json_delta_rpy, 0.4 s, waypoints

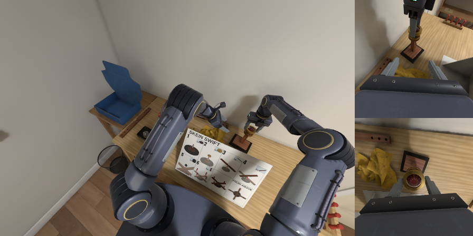R 650 -220 940, 0 0 -100, 6 -100 0, 59. L 600 -62 961, 22 -74 -63, -96 -29 1, 80. Base. Camera 47 29 1572, 61 25 -75, 39 -92 0

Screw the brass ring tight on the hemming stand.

{"right": {"position": {"x": -0.2, "y": -0.4, "z": -20.3}, "rotation": {"roll": 0.0, "pitch": -0.2, "yaw": -0.2}, "grip": 0.44}, "left": {"position": {"x": -0.1, "y": 0.1, "z": 0.1}}, "base": {"forward": 0.0, "left": -0.1, "turn_left": 0.0}}
